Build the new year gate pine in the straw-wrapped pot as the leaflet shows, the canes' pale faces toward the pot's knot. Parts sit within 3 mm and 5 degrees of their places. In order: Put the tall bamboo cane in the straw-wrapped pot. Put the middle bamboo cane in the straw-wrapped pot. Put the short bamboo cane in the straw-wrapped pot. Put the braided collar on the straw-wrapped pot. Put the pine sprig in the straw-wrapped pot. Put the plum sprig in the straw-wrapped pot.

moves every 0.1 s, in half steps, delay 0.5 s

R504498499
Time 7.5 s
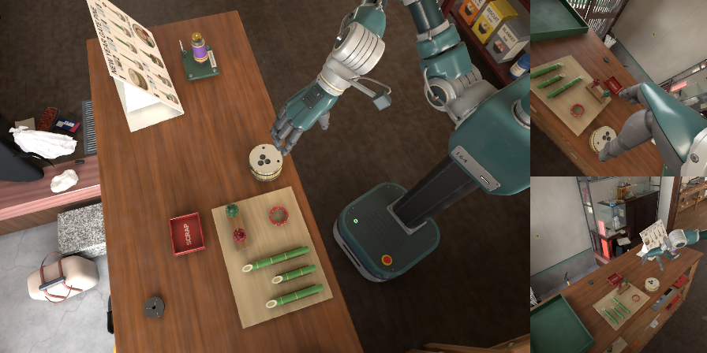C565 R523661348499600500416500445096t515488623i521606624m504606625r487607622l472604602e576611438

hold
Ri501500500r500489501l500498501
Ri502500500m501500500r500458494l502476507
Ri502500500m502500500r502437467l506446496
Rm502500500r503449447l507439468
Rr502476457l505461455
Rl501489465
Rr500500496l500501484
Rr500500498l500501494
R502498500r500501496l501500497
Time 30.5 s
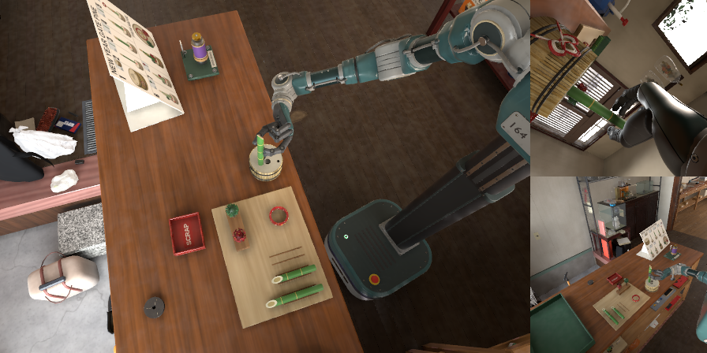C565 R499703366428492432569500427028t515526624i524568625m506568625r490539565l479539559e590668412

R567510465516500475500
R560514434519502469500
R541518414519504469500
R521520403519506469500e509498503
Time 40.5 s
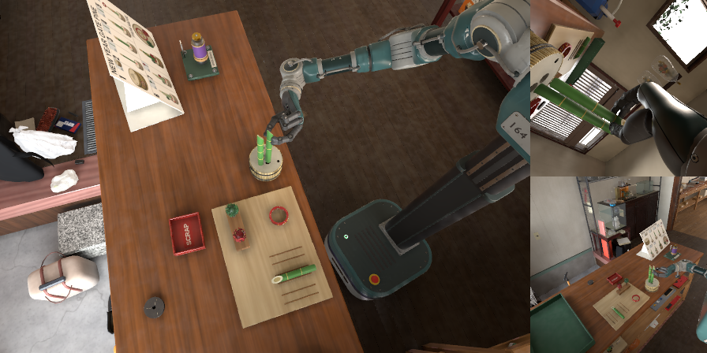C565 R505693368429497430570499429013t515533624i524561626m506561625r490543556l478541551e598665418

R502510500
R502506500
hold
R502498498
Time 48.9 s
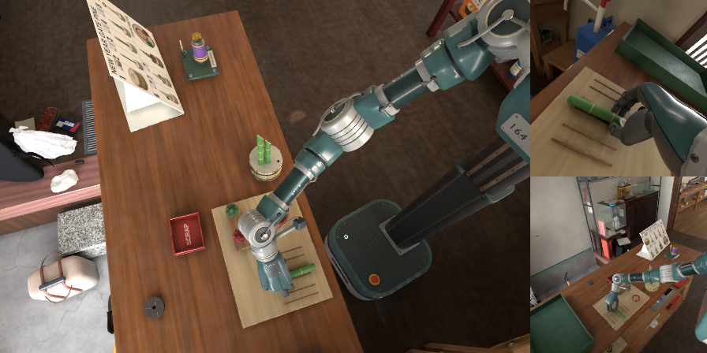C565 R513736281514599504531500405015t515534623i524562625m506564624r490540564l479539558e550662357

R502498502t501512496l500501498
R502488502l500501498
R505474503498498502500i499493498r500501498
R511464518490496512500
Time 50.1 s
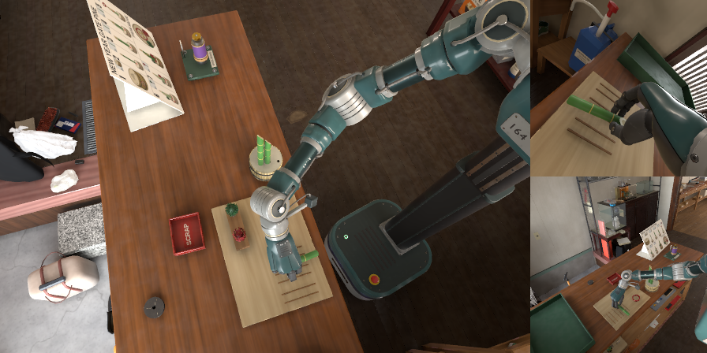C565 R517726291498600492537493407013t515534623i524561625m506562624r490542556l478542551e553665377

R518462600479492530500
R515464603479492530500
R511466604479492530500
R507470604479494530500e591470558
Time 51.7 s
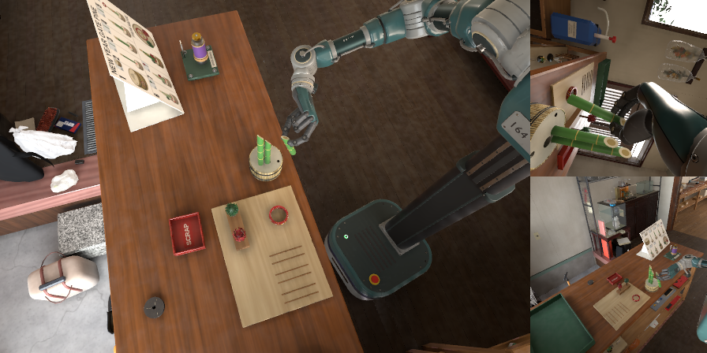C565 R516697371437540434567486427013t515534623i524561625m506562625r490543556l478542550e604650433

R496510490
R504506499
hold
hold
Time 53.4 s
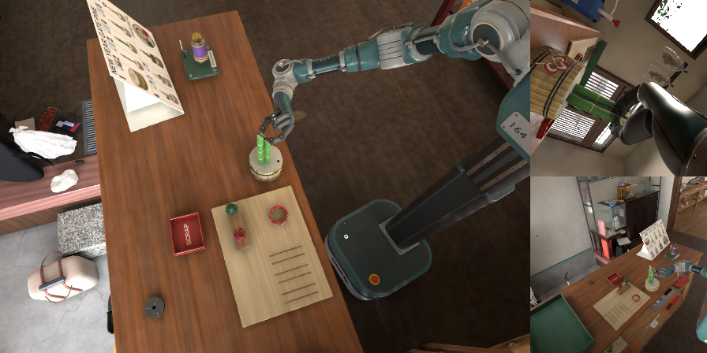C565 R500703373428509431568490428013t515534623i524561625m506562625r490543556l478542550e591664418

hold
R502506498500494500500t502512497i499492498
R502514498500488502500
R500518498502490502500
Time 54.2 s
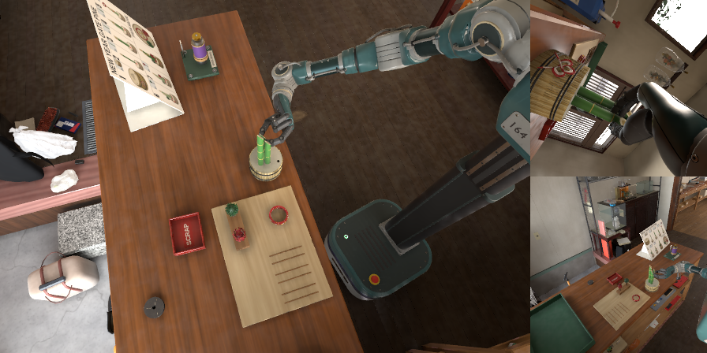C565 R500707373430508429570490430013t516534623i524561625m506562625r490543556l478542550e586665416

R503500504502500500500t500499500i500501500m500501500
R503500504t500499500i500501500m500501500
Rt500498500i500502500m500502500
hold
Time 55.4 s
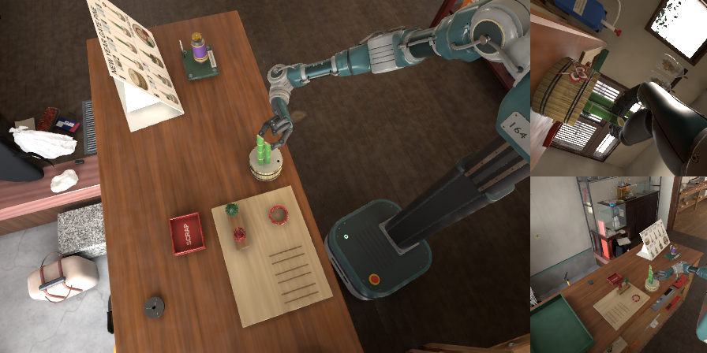C565 R500711373432511427572492432019t515531624i524564625m506565625r490542556l478541551e584665415

R528492512492508489500t500491500i500510500m500509500
R525492492487516480500t500486500i500514500m500514500r500500502l500500502e546512499
R521494480484522474500t500483500i500517500m500517500r500501502e556516493
R521494478483522472500t500482500i500517500m500517500e556514493
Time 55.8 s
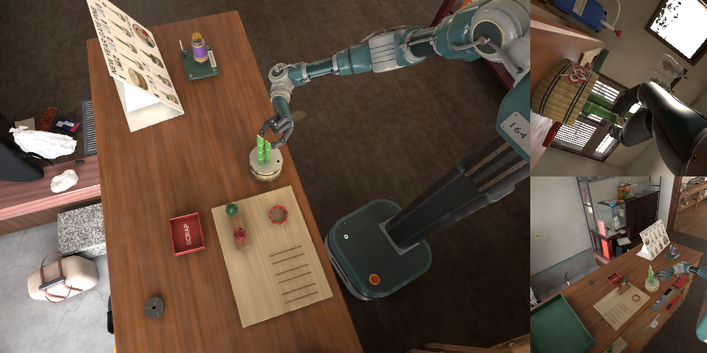C565 R501710375432511427572492432021t515529624i524564625m506565625r490540561l479539556e585664416

R519492479483522472500t500486500i500514500m500514500e552510494
R519494477483522472500m500508500e549508492
R516496475483520470500e547506490
R516496471483520470500
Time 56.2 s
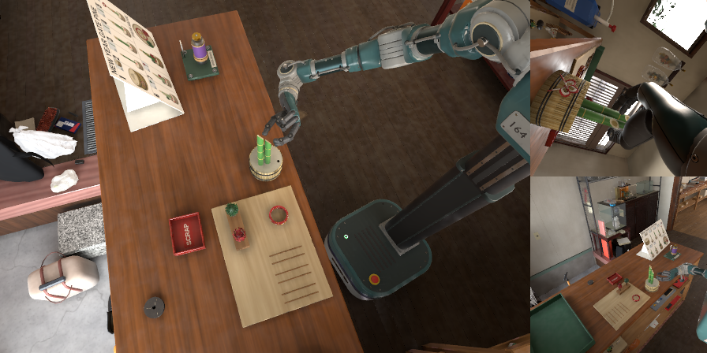C565 R507709377428513432565480427043t515518624i524576625m506576625r490539565l478539559e596665418

R514496471485520472500
R514498471485520472500
R513500469485520470500
R511500468485520470500
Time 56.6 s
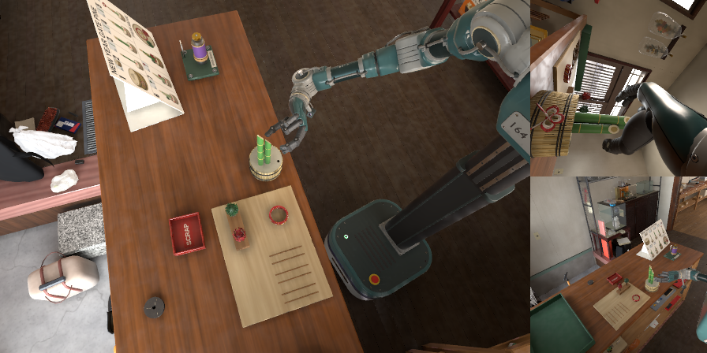C565 R510709372421522442546459421075t515502624i524592626m506592625r490540566l478539560e608667416

R509500468485518470500
R509502468485518470500
R507502468485518470500
R505502469485518470500
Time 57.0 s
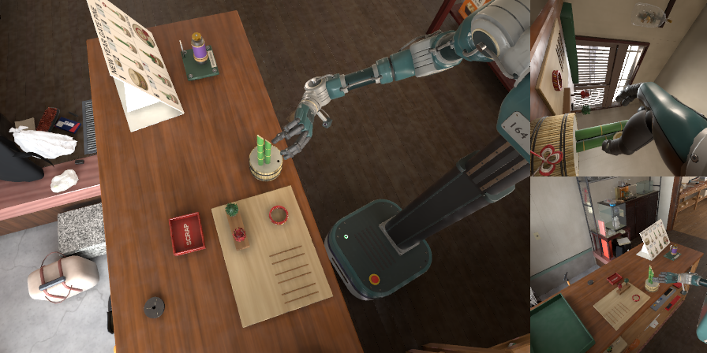C565 R513708367420532450526444422076t515502624i524592625m506592625r490540566l478539560e615668415

R505504469485518470500
R505506467485518470500
R503506467485516468500
R501508467485516468500
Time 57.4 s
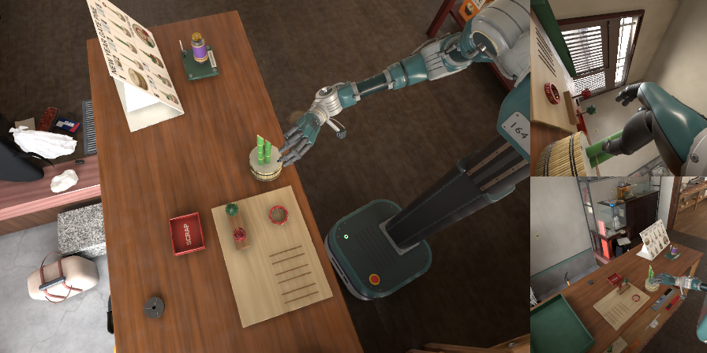C565 R515710360423547458497431428076t515502624i524592625m506592625r490540566l478539560e624668412

R499510470487516468500
R499510470487516468500
R497510470485514468500
R497510468485514468500
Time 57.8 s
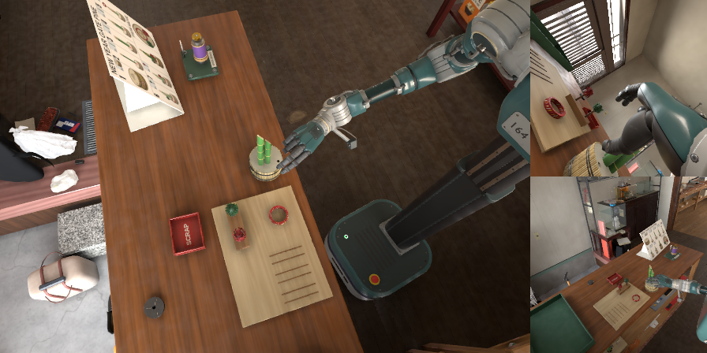C565 R516711355429558461475427437076t515502624i524592625m506592625r490540566l478539560e626668411

R495512468487514468500
R495514470487514468500
R494514473485514468500
R492514473485514468500
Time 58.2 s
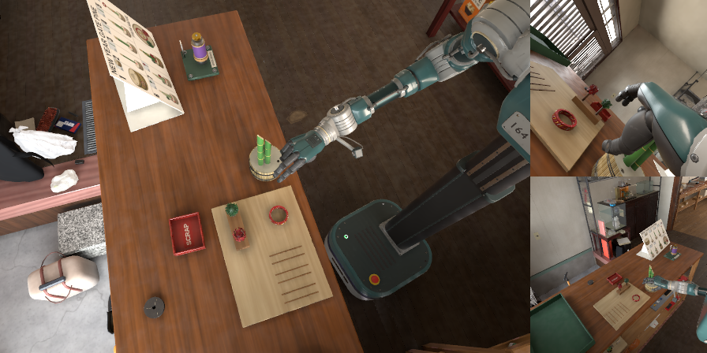C565 R516713348440570462450430449076t515502624i524592625m506592625r490540566l478539560e625667413

R492516473487514468500
R492516475486512466500
R490516475484512466500
R488516476485512468500
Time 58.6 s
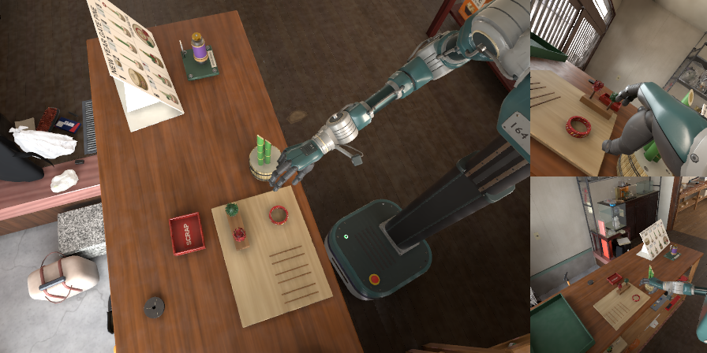C565 R516717342454579459429440463076t515502624i524592625m506592625r490540566l478539560e619667415

R490516475487512468500
R490518477486512466500
R489518480484512466500
R489518482485510468500
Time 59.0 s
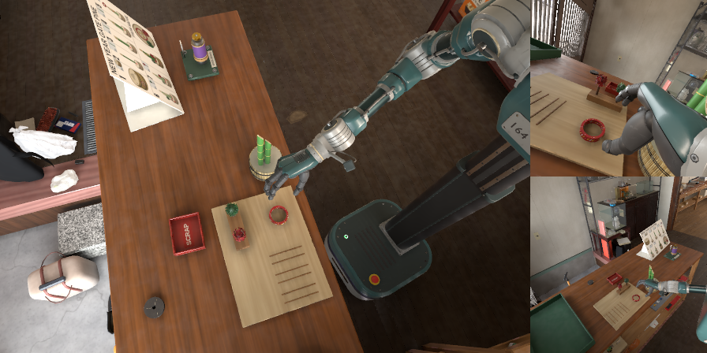C565 R514720336470584454413456477076t515502624i524592625m506592625r490540566l478539560e610667416

R492514485487508472500e448486504
R492512489490508477500e456488503
R497506492
R501500496499500496500
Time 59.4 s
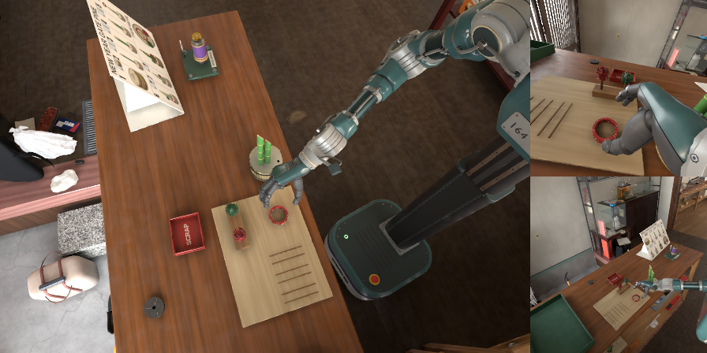C565 R512724331487584447403478489076t515502624i524592625m506592625r490540566l478539560e599667416

hold
R502498500
hold
hold
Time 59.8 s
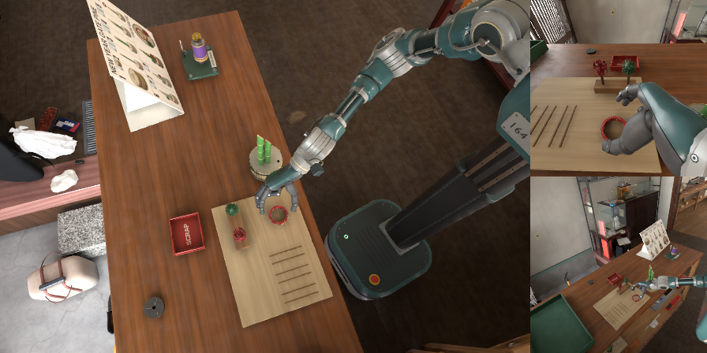C565 R510728328501579439400499498076t515502624i524592625m506592625r490540566l478539560e588666415

Rt500499500i499501500m500499500
Rt500496500i497504500m499488499
Rt500492500i494509499m499463481
Rt500489500i493511499m500456462
Rt500490499i494509498m501467457
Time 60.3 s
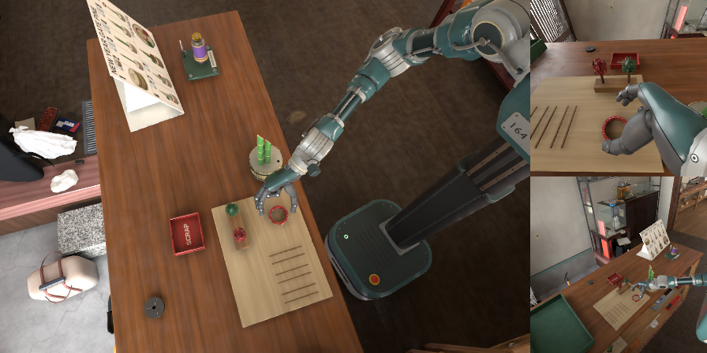C565 R510728327502579439400500497076t515502624i524592625m506592625r490540566l478539560e588665416

hold
hold
Rm500499494
Rm500500496
hold
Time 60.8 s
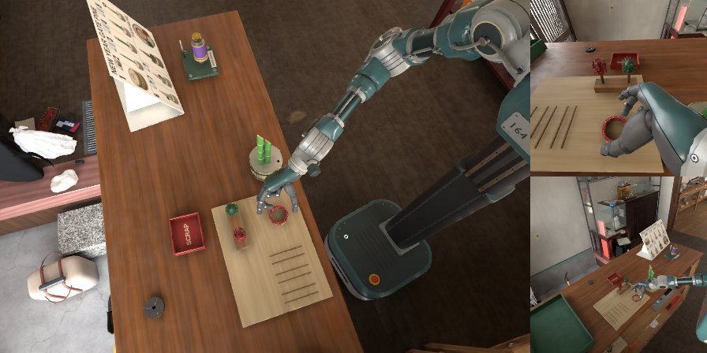C565 R510728327502579439400500497070t515492624i517603624m505550597r490540566l478539560e588665416

hold
hold
hold
hold
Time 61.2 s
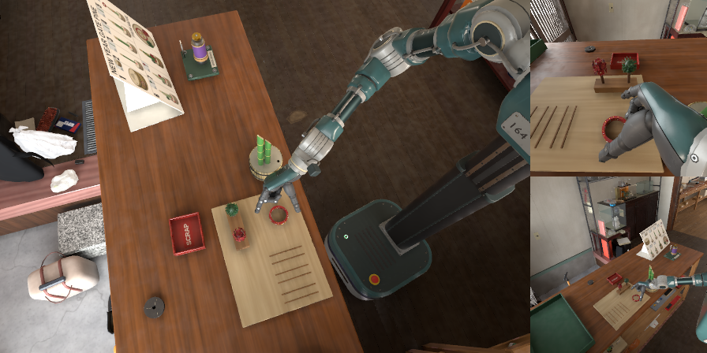C565 R510728327502579439400500497072t515488623i515606623m506543576r490540566l478539560e588665416

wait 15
R504502499t500501500i500497501
R509516503t500506502i500489502
R513532504t500511502
R511536502t500508501i500492501
R504528499t500507500i500495500
R502518500t500509499i500495500
R502512500t500509500i500495500
Rt500504500i500495500
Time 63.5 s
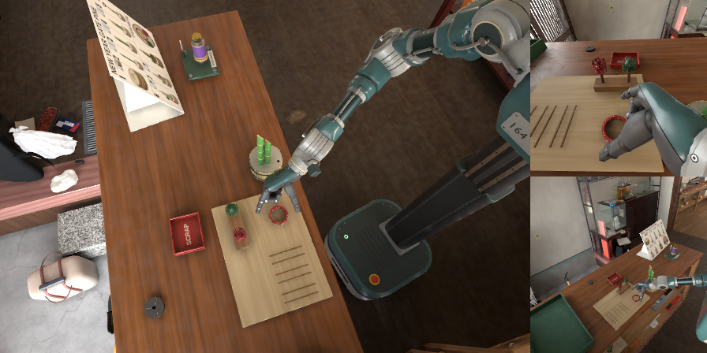C565 R510729328502579439400500497068t515489623i515602625m506543575r490540566l478539560e588666415

Rt500502500m500500499
Rt500505500i500494500m500500497r500500498l501501498
Rt500504500i500496500m500501500r500500501l501500500
Rt500504500i500495500r500500501
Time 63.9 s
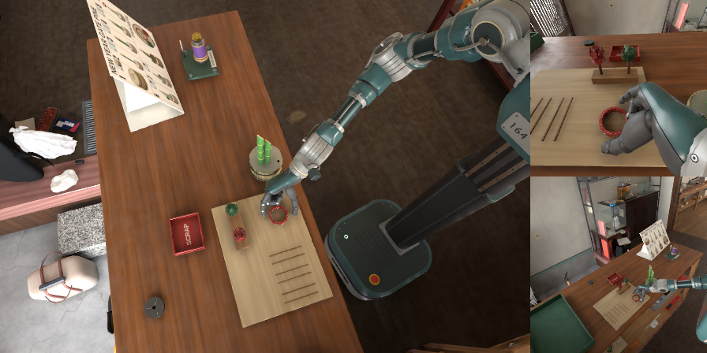C565 R511736328502579439400500497049t515503624i515591625m506543575r490540566l478539560e589668413

Rt500504500i500495500m500500501l500500501
Ri500495500
Rt500499500i500499500
Rt500504500i500495500m500500499r500500499l500500499
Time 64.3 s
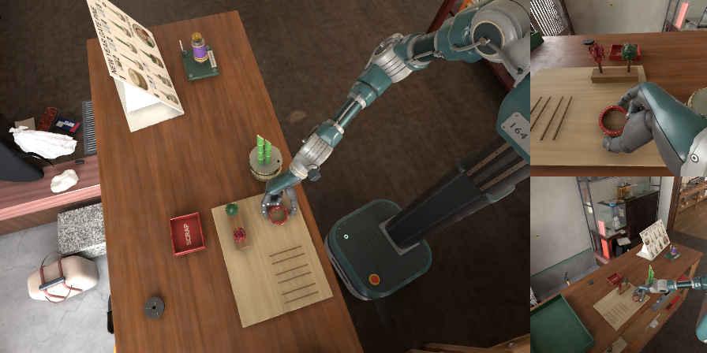C565 R511737328502579439400500497043t515507624i515586625m506543574r490540565l479539560e589668413

Rt500507500i500493500m500500497r500500497l500500497
Rt500508499l501500497
Rt501509499i501493499m500500497r500500497
Rm500500497r500500497l501501497
Ri501492499m500500497
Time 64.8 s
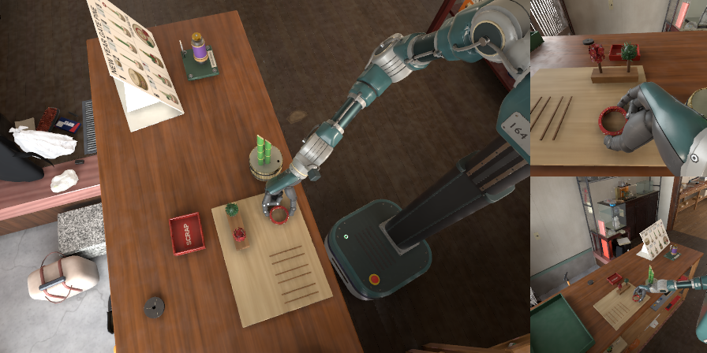C565 R511737328502579439400500497038t515510625i515581626m506543574r490540566l479539560e589668413

Rt500507500m500500497r500500497l500500498
R502496500m500500497r500501497l500500498
R502486500
R504468499500502500500m500501498l500501498
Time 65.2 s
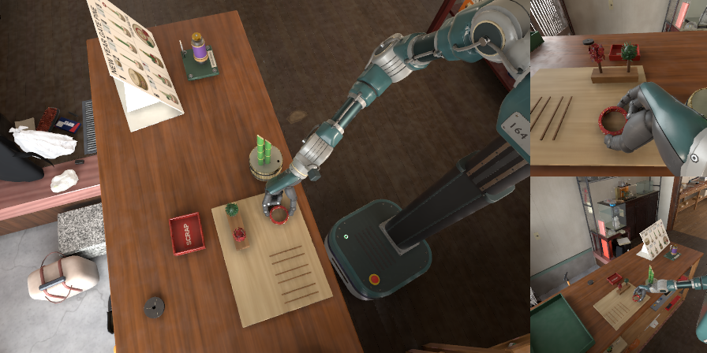C565 R511737328502579439400500497036t515512624i515580625m506544570r490540562l479539556e589668413

R506436501509506494500
R507406503518508489500m500501498r500501499l500501499
R507392507518506489500
R508394513517504491500e464456538
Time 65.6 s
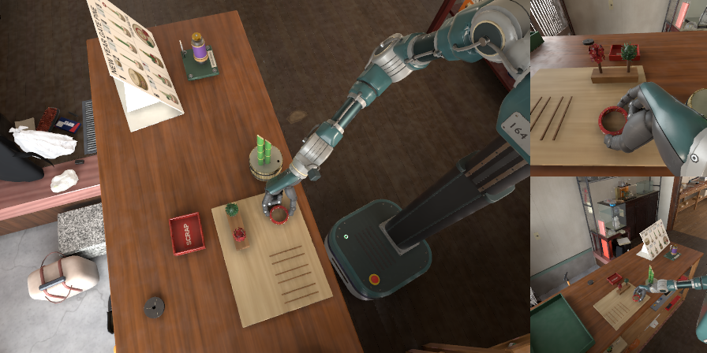C565 R511736328502579439400500497036t515511624i515580625m506544567r490540559l479540554e589668413

R505396519515500492500e454446544
R500394524511496492500e450438545
R493396530507492495500e451424548
R484402537506490497500
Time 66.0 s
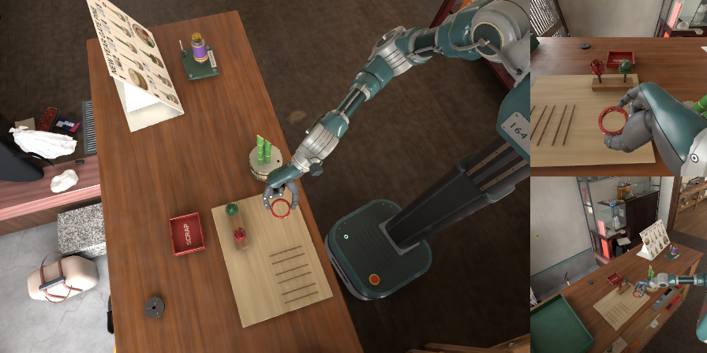C565 R512718329504584446400506503037t515511624i515580625m506545564r490542558l478541552e589664418

R475410547502484498500
R469418556496480499500
R466432562492476501500
R466448562490474504500e504406538
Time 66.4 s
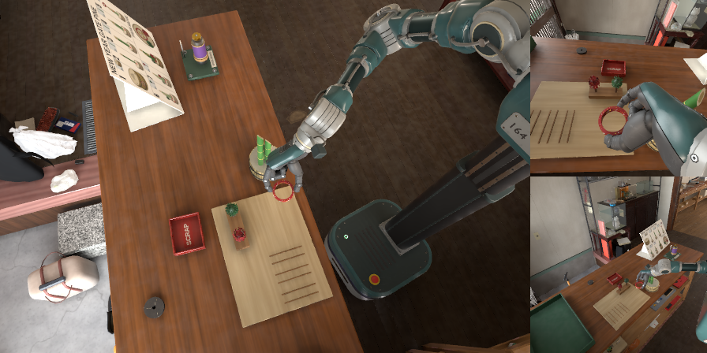C565 R512699334508588453401510503037t515511624i515580625m506545564r490542558l478541552e582655425

R469466560487474504500e522462521
R473480557485474505500e530504511
R481494556485474507500e529526503
R488506553485472507500e526542496
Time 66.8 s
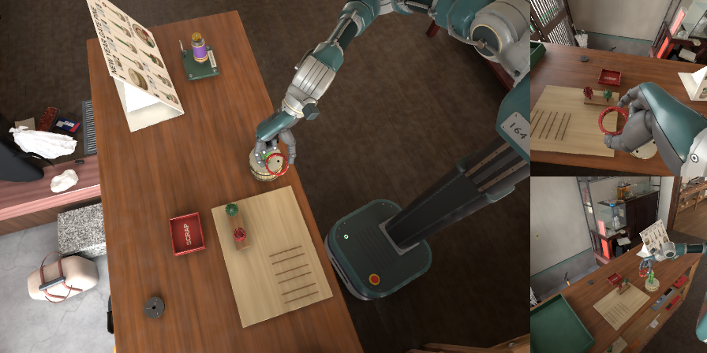C565 R506681346514588454401511491037t515511624i515580625m506545564r490542558l478541552e574633436

R497514543485474507500e523548490
R503516528487478506500e516546487
R506512513492488503500e507528491
hold
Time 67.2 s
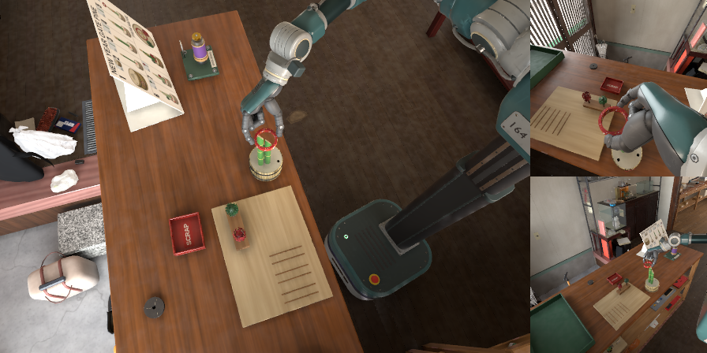C565 R500674359521584449405506471037t515511624i515580625m506545564r490542558l478541552e577622442

hold
hold
R502524502504500497500
R501550506506500497500
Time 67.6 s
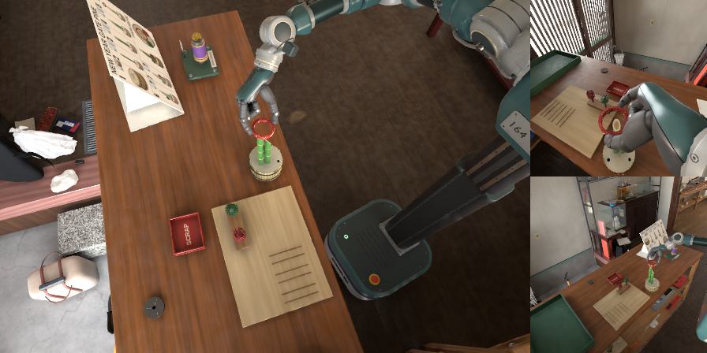C565 R499677367527579445411498455037t515511624i515580625m506545564r490542558l478541552e581631440

R501564506504500497500
R505568503
R506568501
R506568499
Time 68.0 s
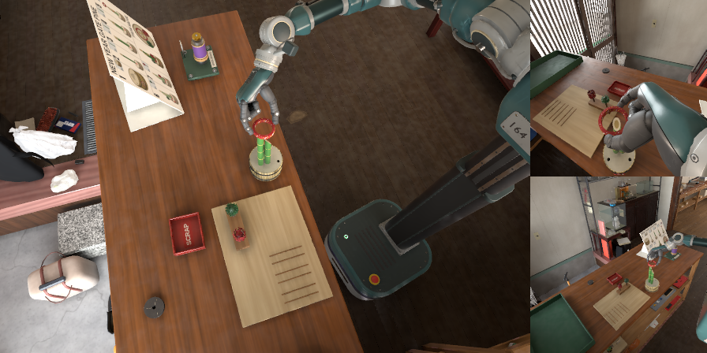C565 R499678367527579445411499454037t515511624i515580625m506545564r490542558l478541552e581631440

R504570499e500538478
R504574499
R502574500
R504572499
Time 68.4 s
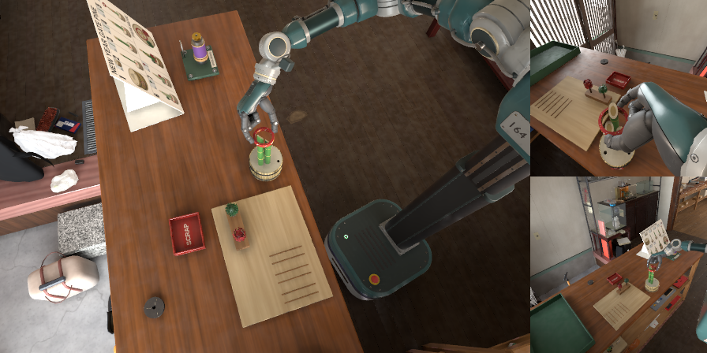C565 R499692368529580447411502454037t515511624i515580625m506545564r490542558l478541552e580636437

R504562499
R504548497
R502532500
R502520500
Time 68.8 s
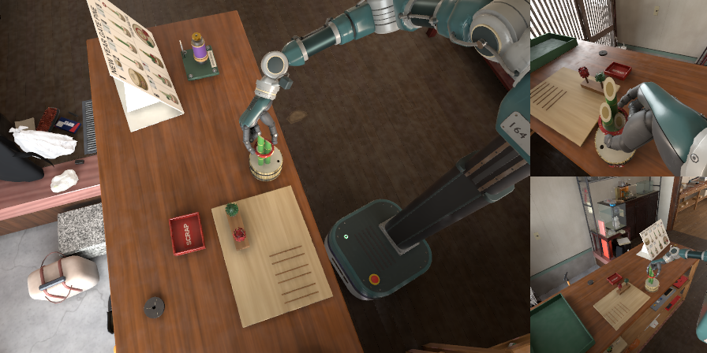C565 R499708369529580447411502454037t515511624i515580625m506545564r490542558l478541552e581645432

R502510500
R504506499
R504502499
hold
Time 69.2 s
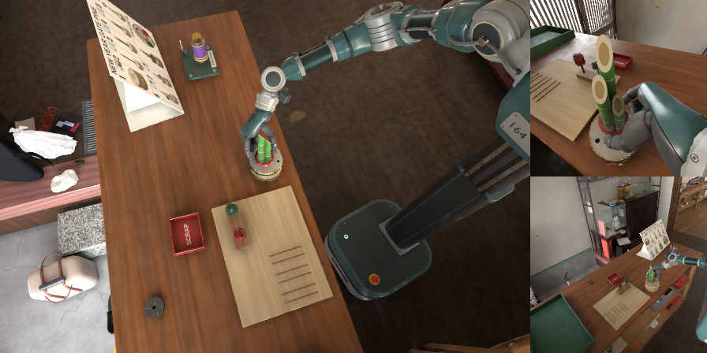C565 R499721368529580447411502454037t515511624i515580625m506545564r490542558l478541552e581654425

hold
hold
hold
hold
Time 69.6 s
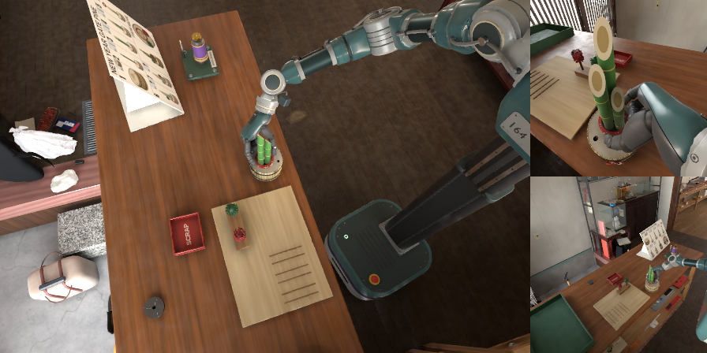C565 R499723368529580447411502454037t515511624i515580625m506545564r490542558l478541552e581655424

hold
R502498500
R500498500t501506500i500495500
Rt500502500i500498500
Rt500499500i500501500
Rt500498500i500501500
Rt500498500i500502500
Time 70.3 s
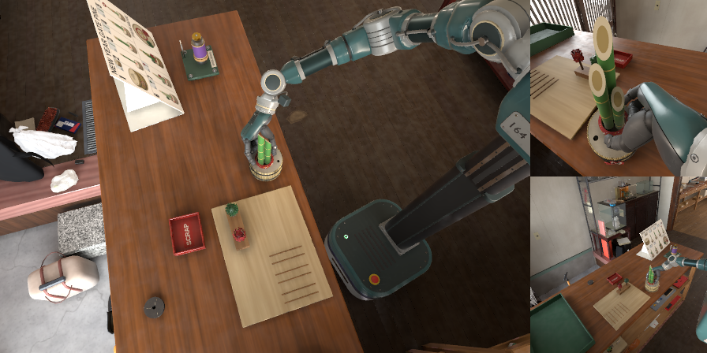C565 R499723369529580447411502454037t515511624i515580625m506545564r490542558l478541552e581655424

Rt500498500i500502500
Rt500495500i500506500m500500502r500500501l500500501
Ri500506500m500499505r500498503l500500503
Ri500505500m500500506r500497504
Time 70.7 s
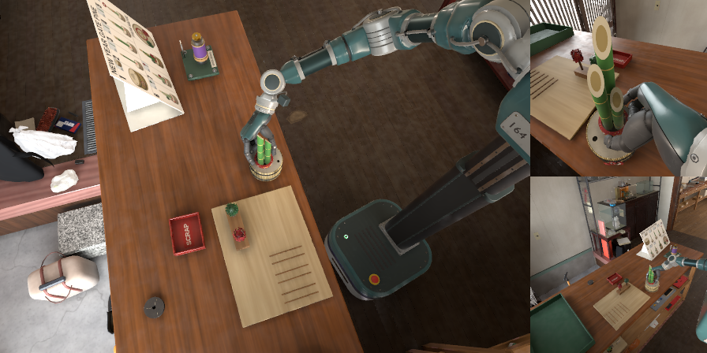C565 R499723369529580447411502454038t515510624i515582625m506545564r490542558l478541552e580655424

Rm500500506r500499505l501498505
Rm500499505r500500504
Rm500499504r500501503
Rl500500502
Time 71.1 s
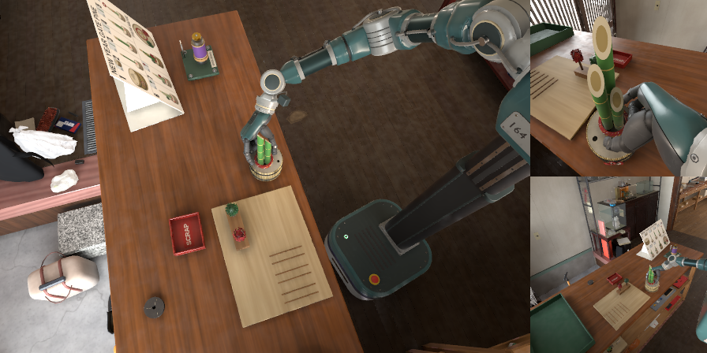C565 R499723369529580447411502454044t515506625i515586625m506545565r490542558l478541553e580655424

Rr500500502
Rl500500501
R502496500
R499486506
